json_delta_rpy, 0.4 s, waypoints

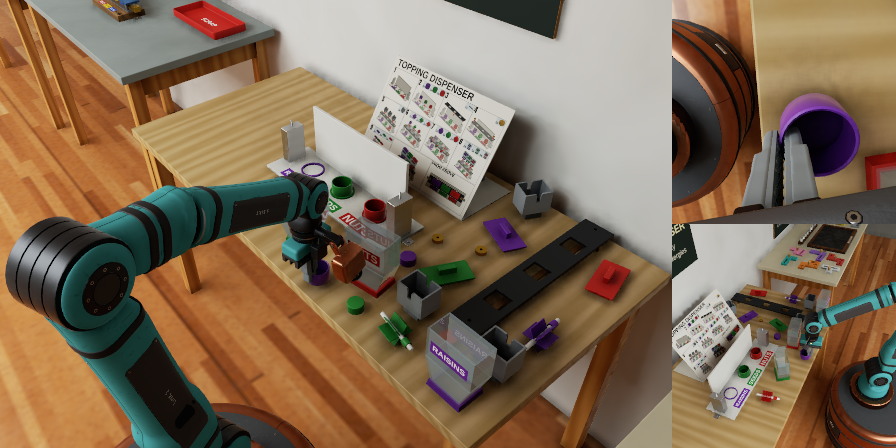R 421 173 42, 0 0 -100, 97 26 0, 4. Base. Camera -52 -683 1000, 41 65 -64, 82 -56 -4

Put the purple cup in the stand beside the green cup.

{"arm": {"position": {"x": 39.9, "y": 17.3, "z": 70.0}, "rotation": {"roll": 0.0, "pitch": -0.1, "yaw": -3.8}, "grip": 0.00}, "base": {"forward": 0.1, "left": -0.2, "turn_left": 0.0}}
